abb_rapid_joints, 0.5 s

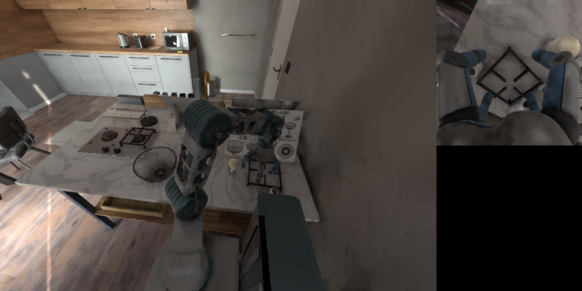R joints 80 58 13 105 0 62 -44, -184 -405 979, 0 0 -100, -8 -100 0, 122, tips 0 -70 157, 70 0 157, 0 71 158, -70 0 158. Torso joints 588. Base. Head -83 43. Camera -50 80 1565, 9 -72 -68, -99 -12 0
MoveAbsJ [80.4,58.1,13.4,105.2,-0.1,61.7,-44.0], vmax, fine, tool0;
g_MoveTo 122.1;
Set_thumb [0.0,-70.3,157.1];
Set_index [70.4,0.0,157.4];
Set_middle [0.0,70.8,157.6];
Set_ring [-70.3,0.0,157.6];
Set_torso [587.7];
Set_base [0.0,0.0,0.0];
Set_head [-83.0,43.1];

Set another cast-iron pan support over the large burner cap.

MoveAbsJ [79.9,58.4,14.4,106.3,0.0,59.4,-44.0], vmax, fine, tool0;
g_MoveTo 122.2;
Set_thumb [0.0,-70.5,157.1];
Set_index [70.8,0.0,157.4];
Set_middle [0.0,71.1,157.6];
Set_ring [-69.9,0.0,157.9];
Set_head [-82.8,43.1];
